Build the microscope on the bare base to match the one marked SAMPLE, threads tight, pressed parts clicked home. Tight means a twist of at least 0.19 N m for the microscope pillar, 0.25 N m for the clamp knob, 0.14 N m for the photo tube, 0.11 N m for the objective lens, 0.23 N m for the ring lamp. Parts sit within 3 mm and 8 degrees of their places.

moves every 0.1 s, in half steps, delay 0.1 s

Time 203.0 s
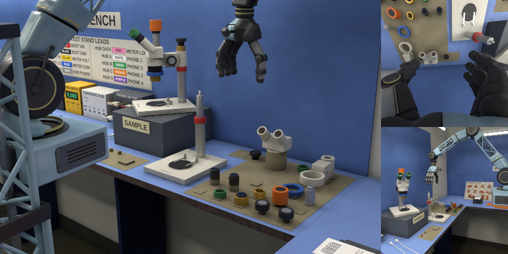C517 R544564617497600503431496572109t500429677i530562678m500561678r470562678e475446537

R614498442500494500500t500509499i500488500m500488500r500488500
R610514447500494498500t500509500i500488500m500488500r500488500
R601534453500494498500t500510500i500488500m500488500r500488500
R588562462500494498500t500511500i500490500m500495500r500495500
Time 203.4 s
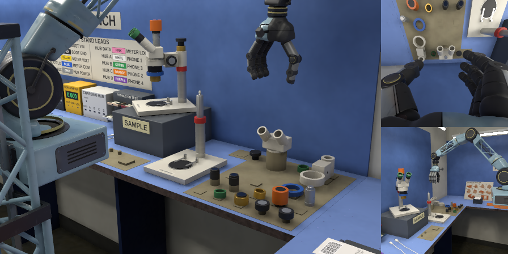C517 R567565606496600503427495569086t500438676i530548678m500547678r470548678e486452533

R577586472t500511500i500495500m500495500r500495500
R569602480500496500500t500510500i500496500m500497500r500496500
R564612483t500511500
R562614485500496498500t500501500r500499500
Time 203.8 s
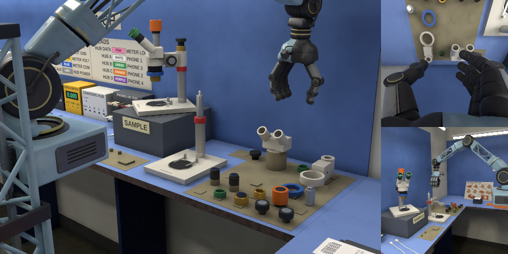C517 R584586600495600503425495566067t500451676i530541678m500541678r470541678e503469534

R561616487t500507499i500495499m500495499r500495499
R557608486t500502500i500499500m500499500r500499500
R553602487500498498500t500505500
R546584489t500504500i500499500m500499500r500499500
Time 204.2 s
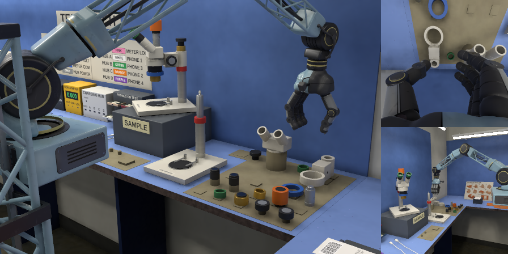C517 R596608597495600503424495565060t500455676i530538678m500539678r470539678e514486536

R537568491500498498500t500511498i500495499m500495499r500495499
R526550494t500501500i500501500m500501500r500501500
R516532496500498498500
R508516500r500503501
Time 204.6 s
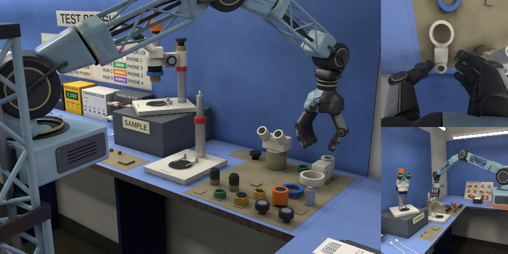C517 R602618596495600503423495564053t500461675i530537678m500537678r470537677e519495536

R502506500
hold
hold
hold
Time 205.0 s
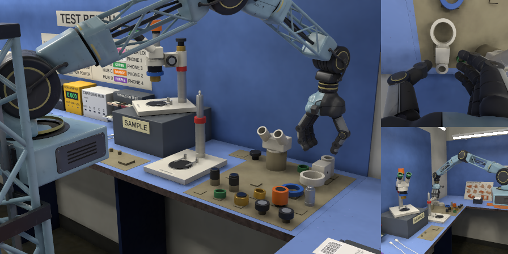C517 R602620596496600503423495563058t500458676i530539678m500540678r470540678e520497536

hold
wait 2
R500512498
R500528498
R501548496498500500500
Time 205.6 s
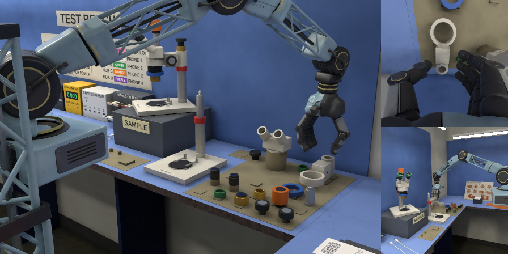C517 R602622595496600503423495564058t500458676i530539678m500540678r470540678e520498537

R501558496
R501562496
R500556498
R500540500
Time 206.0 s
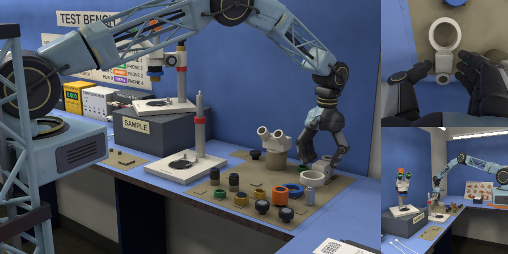C517 R603634595496600502423496564058t500458676i530539678m500540678r470540678e522505538

R500524502
R500508500
hold
hold
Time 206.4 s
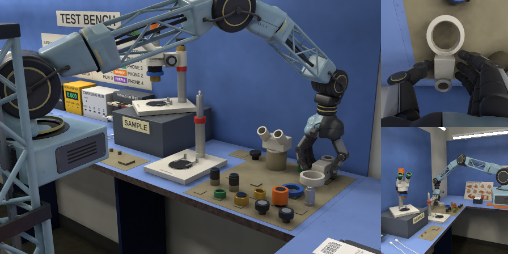C517 R603637595496600502423496564058t500458676i530539678m500540678r470540678e523507538

R500500500t500501500i500498500m500498500r500498500
Rt500505500i500495500m500495500r500494500
Rt500508500i500491500m500491500r500491500
Rt500511500i500489500m500489500r500489500
Rt500511500i500495500m500495500r500495500
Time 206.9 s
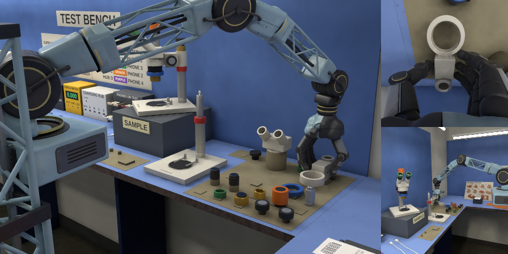C517 R603637595496600502423496564051t500461676i530535678m500535678r470535678e523507538

Rt500505500i500501500m500495500r500495500
Rt500504499i500496499m500497499r500497499
Rt500514495i500489497m500491497r500491497
Rt500524491i500484496m500486496r500486496
Rt500527490i500484496m500485496r500485496
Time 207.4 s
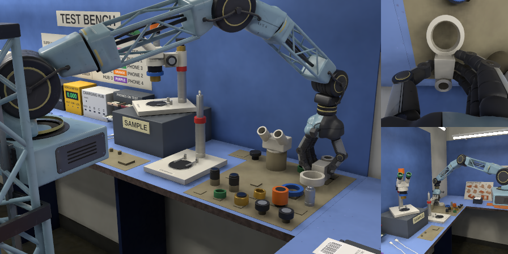C517 R603637595496600502423496564039t500467676i530530678m500529678r470529678e523507538

Rt500527490i500485496m500485496r500484496
hold
hold
R498484500m500485496
R498466500
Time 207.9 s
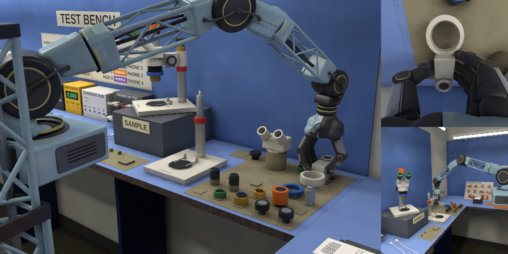C517 R603637595496600502423496564038t500468675i530529678m500529678r470529678e523507538

R495436503
R486410507
R461396517
R436392525
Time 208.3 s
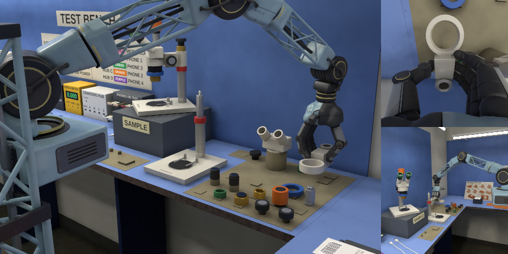C517 R599622596497600502423496564038t500468675i530529678m500529678r470529678e518495537

R422392532
R422390532
R422390530
R420390531
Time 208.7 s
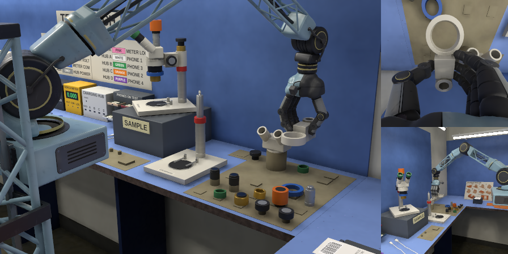C517 R586603601497600502423496564038t500468675i530529678m500529678r470529678e510480537

R420390531
R422392532
R422392532
R419392533
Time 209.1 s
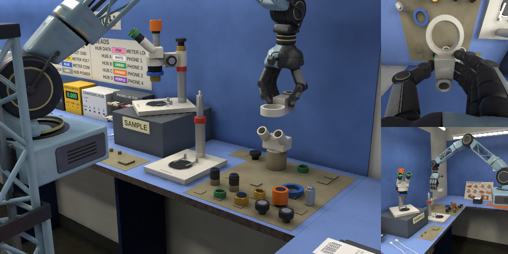C517 R568579608497600502423496564038t500468675i530529678m500529678r470529678e493459536

R415396534
R411404535
R404416538
R397428542
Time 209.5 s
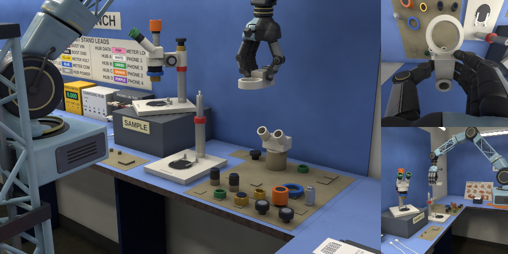C517 R553562614497600502423496564038t500468675i530529678m500529678r470529678e483450535

R392442545
R389456546
R393480549
R396502554
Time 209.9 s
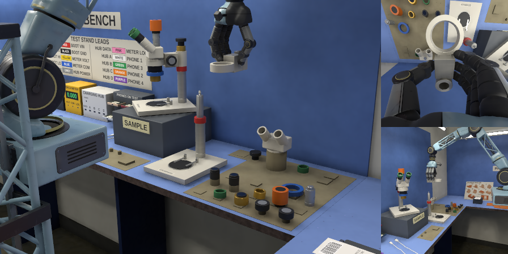C517 R531552623497600502423497564038t500468675i530529678m500529678r470529678e469442535

R400530559
R406548561
R415558559
R425554553
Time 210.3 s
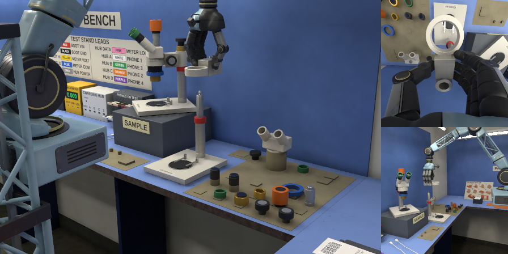C517 R511559635497600501423497564038t500468675i530529678m500529678r470529678e463441540

R438544542
R452536533
R468522521
R480512514
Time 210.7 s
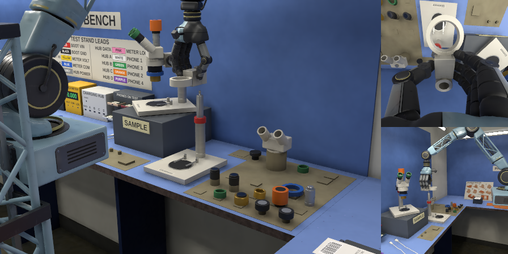C517 R499569643497600501423497564038t500468675i530529678m500529678r470529678e462444548

R491502504
R498500501
R500498500
hold
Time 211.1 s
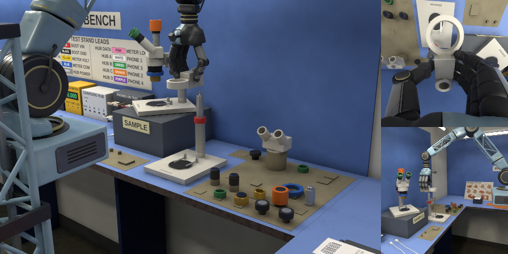C517 R497570644497600501423497564038t500468675i530529678m500529678r470529678e462445549

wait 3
R501498486
R502498468
R505498448501502502500
R506498435
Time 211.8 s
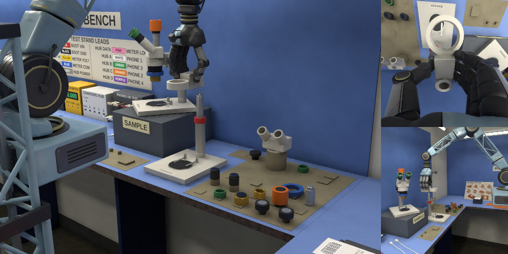C517 R497571642497600501423497564038t500468675i530529678m500529678r470529678e461444548

R507504440501502502500
R505508456
R502516478
R500522492
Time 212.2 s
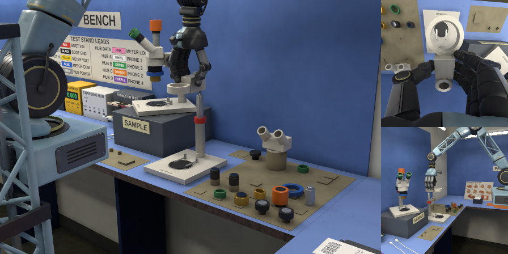C517 R499572631495600503424495565038t500468675i530529678m500529678r470529678e460440540

R500516498
Ri500487497r500484495
R500498498
hold
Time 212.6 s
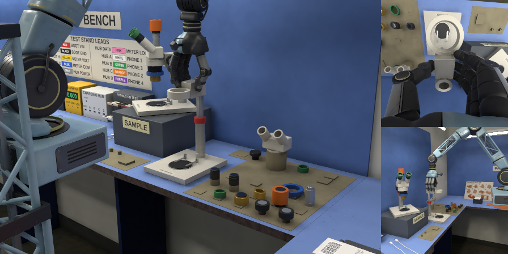C517 R499575630495600502424495565038t500468675i530529678m500529678r470529678e461440541

R500498500
R500498502
R500502500
R499504498
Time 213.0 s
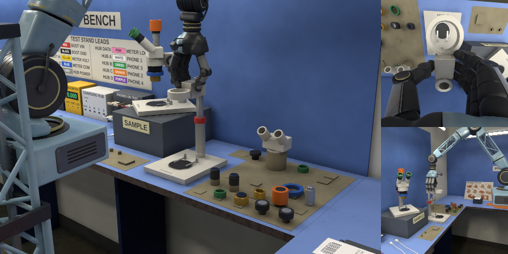C517 R499576630495600502424495565038t500468675i530529678m500529678r470529678e462441541

R500502498
hold
hold
hold
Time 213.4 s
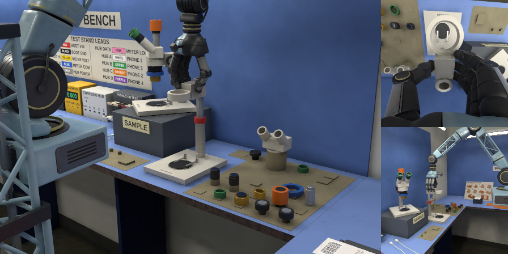C517 R499577629495600502424495565038t500468675i530529678m500529678r470529678e462441541

R500512498500498500500
R500530498500496500500e506510516
R502554499500492500500
R502564499500492500500
R501562496500492500500
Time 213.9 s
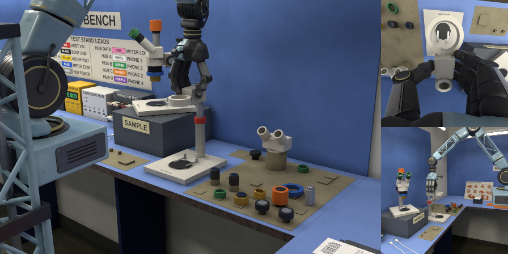C517 R499583629495600502422495563038t500468675i530529678m500529678r470529678e464443544

R500552498500492500500
R500536498
R500522498
R499508498
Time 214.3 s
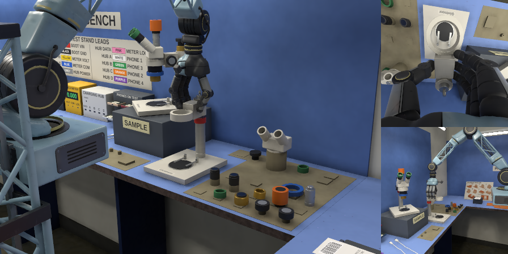C517 R500595629495600501419495559038t500468675i530529678m500529678r470529678e469448549

R498500500
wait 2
R498500500t500514496i500493498m500492498r500492498
Rt500501500i500499500m500499500r500499500
Rt500499500i500501500m500501500r500501500
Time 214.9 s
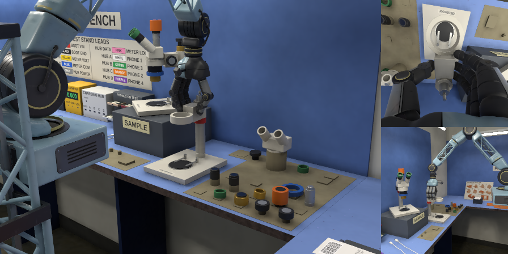C517 R499596629495600502419495559039t500467676i530529678m500529678r470529678e469448549

hold
Rt500500499i500502500m500501500r500501500
Rm500501500r500501500
Rt500496500i500506500m500505500r500506500
Rt500491501i500511500m500509500r500510500
Rt500489501i500511500r500508500
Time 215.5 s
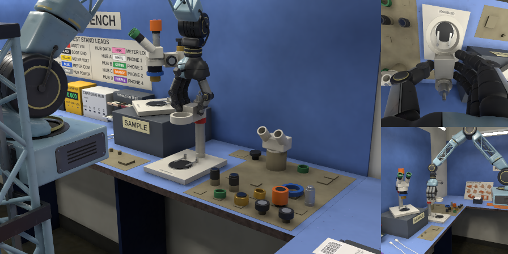C517 R499596629495600502419495559046t500464675i530533679m500533678r470533678e469448549

Rt500494501i500505500
Rt500499500
hold
R500492500
R500476500
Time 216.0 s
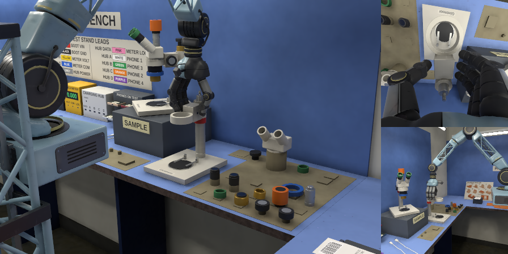C517 R499596629495600502419495559060t500457676i530541679m500540678r470540678e469448549

R500452498
R500428498
R500418500
R500420500
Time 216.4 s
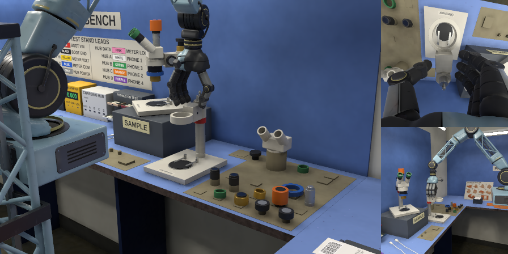C517 R499587629495600502419495559059t500457676i530540679m500540678r470540678e466445545

R500438500
R500458500
R500478500
R500492500
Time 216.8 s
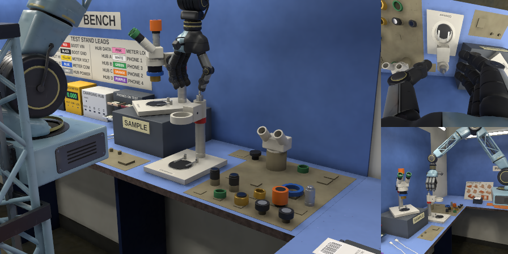C517 R499574629495600502419495559059t500457676i530540679m500540678r470540678e461440540

hold
hold
Rr500501500
Rt500493502i500512502m500507502r500513502
Rt500477505i500531502m500524504r500536501
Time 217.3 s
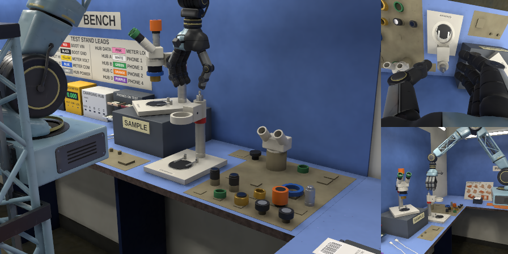C517 R499573629495600502419495559059t500457676i530540679m500540678r470540678e461440540

Rt500461503i500564491m500535503r500565491
Rt500457498i500564483m500542498r500571477
Rt500470496i500544484m500530496r500549478
Rt500485496i500522487m500517496r500522485
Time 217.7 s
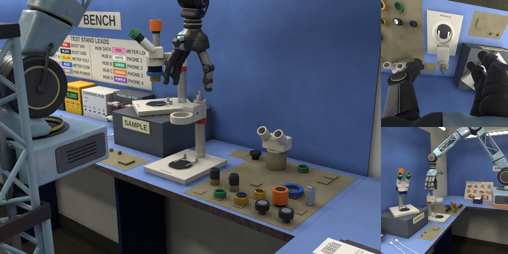C517 R499573629495600502419495559138t500419680i530605671m500580681r470610668e461440540

Rt500491497i500514489r500508493
Rt500495498i500506494
R502500499500502500500t500499499i500507493m500499500
R509500490500508500500t500505500m500495500
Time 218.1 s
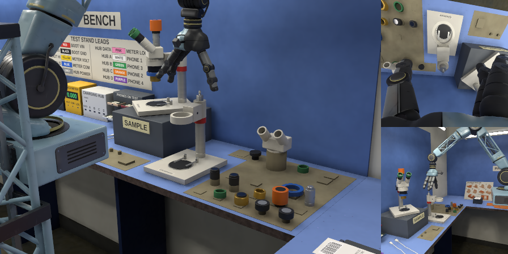C517 R499573629495600502419495559152t500408676i530619662m500590678r470623658e461440540

R519500474500518500500t500508500m500492500
R534498449498534501500t500510499m500490499
R550498426497550503500t500510499m500490499
R561498406497564505500t500509499m500490499
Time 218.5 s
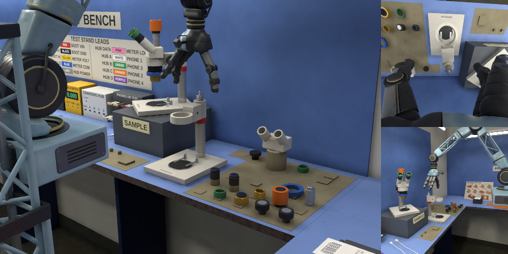C517 R503573624495600502427495568143t500416677i530619662m500582679r470624657e461439538

R566504395497570505500t500507500m500490500
R563518398497564503500t500506500m500489500
R558538409497552503500t500506500m500489500
R555564423497536503500t500507500m500488500
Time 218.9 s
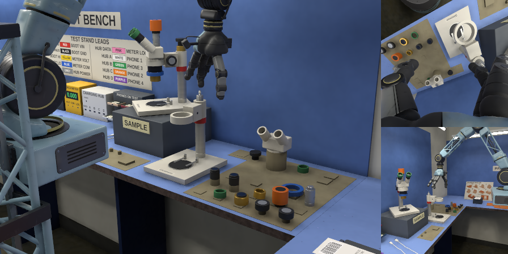C517 R517575602493600503470495595118t500426676i530619662m500567678r470624657e462436530

R554586431497526503500t500508499m500488500
R555596436498520501500t500508499m500488500
R555598438500520500500t500508500m500488500
R553598437500520500500t500508500m500489500
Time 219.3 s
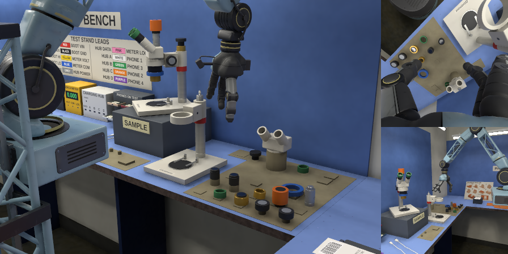C517 R527590590491600502487496599098t500434676i530619662m500555678r470624657e470441531

R554598435500520500500t500509500m500489500
R555598436500520500500t500510500m500488500
R555594438500520500500t500510500m500495500
R550588442500518500500t500510500m500495500
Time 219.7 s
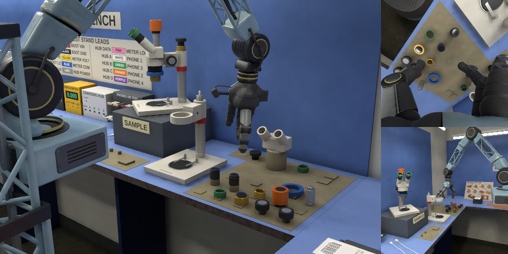C517 R538610577490599503502497600076t500443676i530619662m500541678r470624657e485451532

R544578449500516500500t500510500m500497500
R536564457500512498500t500511500
R527548468500510498500t500507500m500499500
R518532478t500506499i500505496m500489498r500498502
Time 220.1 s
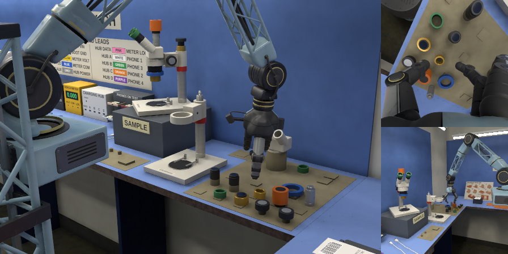C517 R547626566490599504513497599060t500454676i530619662m500537678r470624657e497461530

R511518488500504500500t500501500i500506495m500499500r500501500
R505510495t500503500m500501500
Rt500504500m500505501
hold
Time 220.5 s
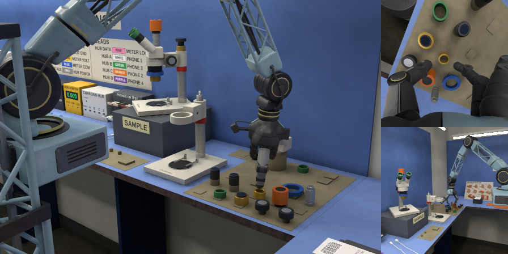C517 R549631563490599505517497599052t500458676i530623658m500533677r470625657e501465530

hold
hold
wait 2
R498512500
R498528501500502500500
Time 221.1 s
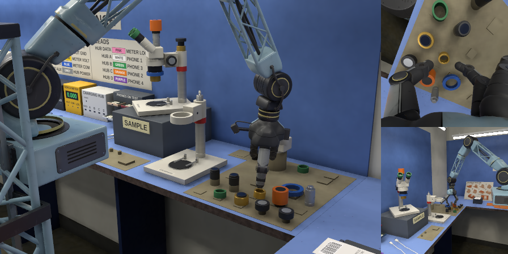C517 R550631563491599505517497599051t500462676i530624657m500536678r470624658e501465530

R498546501
R498552501
R498542500
R498528500
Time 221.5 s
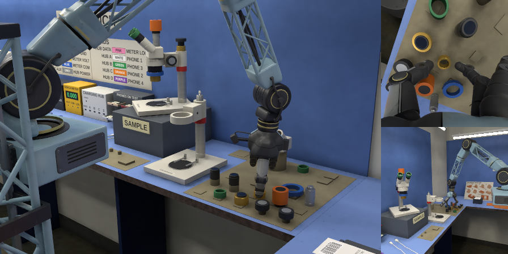C517 R549641563490599504517497598051t500462676i530625657m500536678r470624658e506471532

R500512500
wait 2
Rt500501500m500499500r500501499
Rt500505500m500495500
Rt500508500m500492500
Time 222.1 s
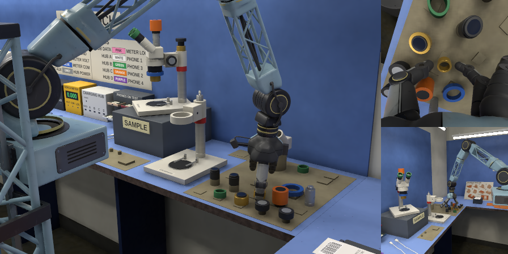C517 R549643563491599505517497598050t500462676i530625657m500535678r470623658e507472532

Rt500511500m500489500
Rt500508500m500494500
Rt500506499i500499501m500490498r500500499
Rt500514495i500496504m500477491r500497502
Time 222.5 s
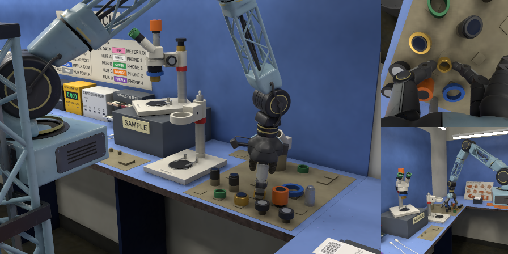C517 R549643563491599505517497598033t500470676i530625657m500527678r470623659e507472532

Rt500523491i500492507m500464483r500494505
Rt500524490i500491507m500463482r500494505
Rt500526490i500492506m500462482r500495504
Rt500525490i500492506m500463483r500495503
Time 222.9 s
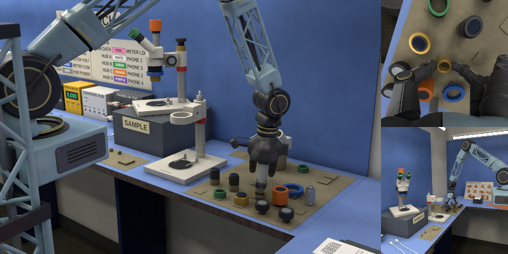C517 R549643563491599505517497598029t500472675i530618663m500524677r470614666e507472532

Ri500492505r500496503
Ri500492505r500497502
R500496500i500493504r500496503
R500482500i500493504r500498501
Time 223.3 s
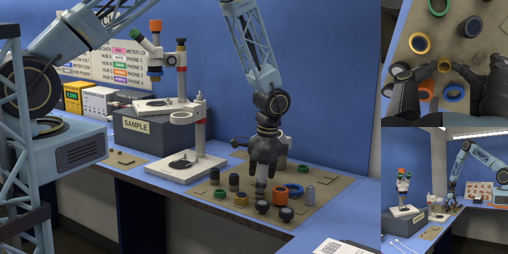C517 R549643563491599505517497598029t500472675i530607670m500524677r470610669e507472532

R500464502i500493504
R494440509
R487420519i500496502r500497501
R472408546i500497501r500496502
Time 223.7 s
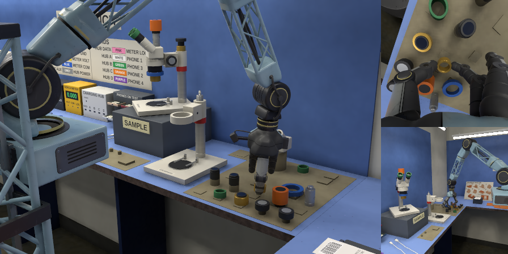C517 R548634564491599505517497598029t500472675i530600674m500524677r470607671e501465531

R457404572r500495503e424438530
R445404587499500498500i500498501r500494503e416440537
R443402589i500497501e416444530
R445402587e420450523
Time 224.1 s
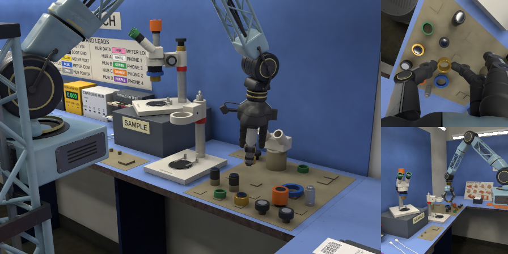C517 R541617576492600505518497598029t500472675i530597675m500524677r470602673e489455535

R447402588500500500500r500497501
R446404592r500497501
R444402589500500500500
R445404587
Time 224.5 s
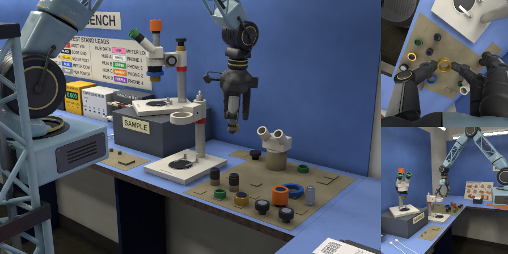C517 R530597594493600504518497598029t500472675i530594676m500524677r470596676e473445539

R446406590500500498500
R447410596499500498500
R448420600499500496500
R450446601499500496500
